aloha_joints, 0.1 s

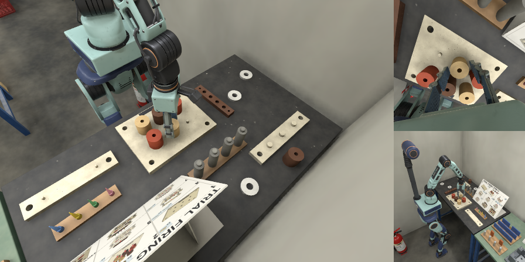R joints 23 26 20 123 -16 33 -33, 425 -37 72, 0 0 -100, 67 -75 0, 61. Torso joints 404. Base. Camera 751 -252 628, -38 39 -84, 69 73 3
[0.395, 0.457, 0.345, 2.151, -0.271, 0.574, -0.583, 0.44, 0.404, 0.000, 0.000, 0.000]

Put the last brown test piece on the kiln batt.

[0.411, 0.418, 0.365, 2.143, -0.246, 0.618, -0.603, 0.44, 0.404, 0.000, 0.000, 0.000]
